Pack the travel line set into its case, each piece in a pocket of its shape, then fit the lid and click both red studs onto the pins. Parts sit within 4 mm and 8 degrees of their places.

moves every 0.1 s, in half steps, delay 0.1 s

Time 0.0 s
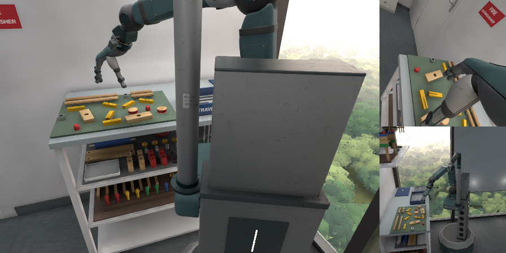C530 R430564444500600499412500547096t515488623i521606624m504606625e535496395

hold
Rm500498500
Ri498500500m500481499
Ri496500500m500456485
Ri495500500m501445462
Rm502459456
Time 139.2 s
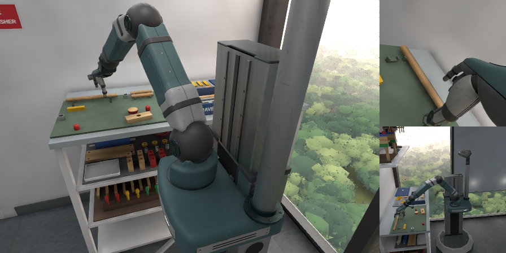C530 R390597512487597522437475574054t515500624i515594625m507543574e468514418

R401500461502488508500
R418500469502490508500
R441500477500494507500
R468500487
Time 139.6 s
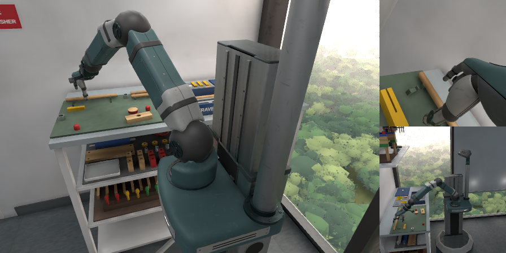C530 R370597505480595522433470568054t515500624i515594625m507543574e460519418

hold
hold
hold
R498522499
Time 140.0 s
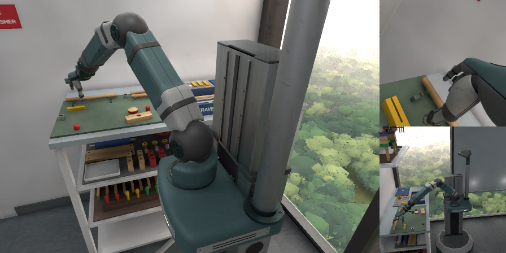C530 R368597504478595521433470568054t515500624i515594625m507543574e458520418

R499542497
R505538489502498501500
R511522476
R512506465500498500500
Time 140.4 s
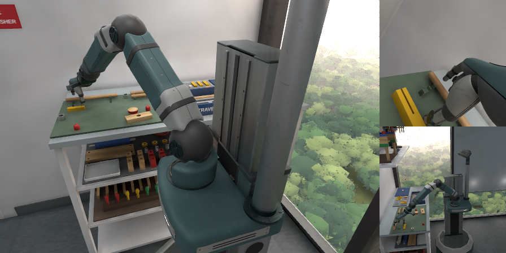C530 R368604502478595522433469567054t515500624i515594625m507543574e457521419

R511502460498496499500
R507500459500496500500
R502498459500494500500
R497484467
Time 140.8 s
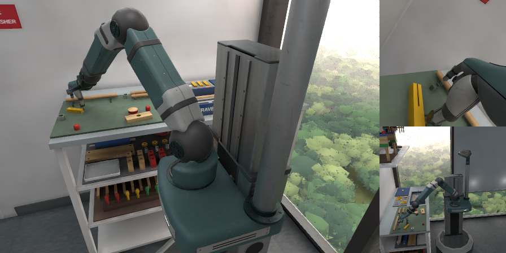C530 R370604493477595521431469566054t515500624i515594625m507543574e459517415

R497470479499496497500
R496472481497492486500
R495482478495486473500
R494494475496482469500
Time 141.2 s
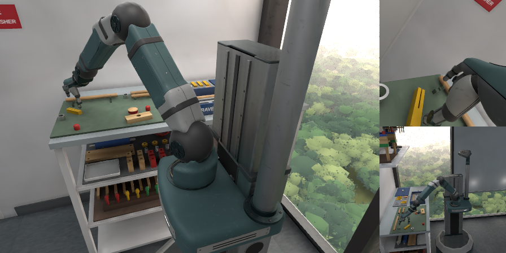C530 R370599488483597519426475562054t515500624i515594625m507543574e461514411

R495502473495480471500
R495506473493480470500
R494506475494480472500
R495504485496488483500
